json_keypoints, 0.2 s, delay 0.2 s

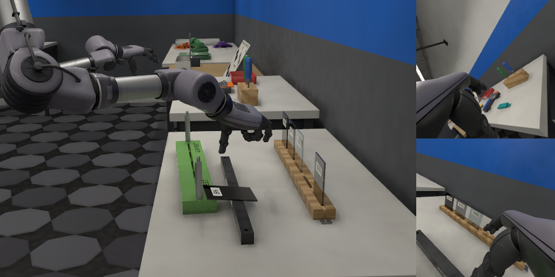R 494 -434 147, 27 30 -92, 95 -23 20, 93, tips 15 -8 124, 25 98 127, 5 102 126, -11 40 66, -27 37 59. L 599 334 226, 55 25 -80, -80 -11 -59, 96, tips 15 12 123, 26 -105 124, 5 -106 125, -16 -106 122, -40 -102 103. Base. Camera -152 -1309 472, 51 81 -28, 85 -53 -2
{"right": {"points": [461.7, -470.3, 257.2, 440.2, -421.6, 135.8, 547.7, -447.3, 158.9], "thumb": [15.0, -7.9, 124.3], "index": [25.1, 97.8, 126.7], "middle": [5.0, 102.3, 125.6], "ring": [-11.3, 39.6, 65.8], "little": [-26.9, 37.1, 59.2]}, "left": {"points": [533.3, 303.4, 322.0, 552.6, 327.6, 192.4, 645.7, 340.0, 260.4], "thumb": [15.0, 12.0, 123.1], "index": [25.9, -105.4, 124.4], "middle": [5.0, -106.2, 125.3], "ring": [-16.1, -106.3, 121.7], "little": [-39.7, -102.0, 103.2]}, "base": [0.0, 0.0, 0.000]}

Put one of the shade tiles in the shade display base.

{"right": {"points": [450.7, -468.5, 252.0, 421.5, -443.0, 125.3, 530.4, -436.5, 151.1], "thumb": [14.9, -6.9, 124.7], "index": [25.7, 102.0, 125.3], "middle": [5.0, 101.2, 125.6], "ring": [-11.1, 39.6, 65.7], "little": [-26.7, 37.2, 59.1]}, "left": {"points": [533.4, 303.5, 322.1, 552.6, 327.7, 192.5, 645.7, 340.2, 260.5]}}
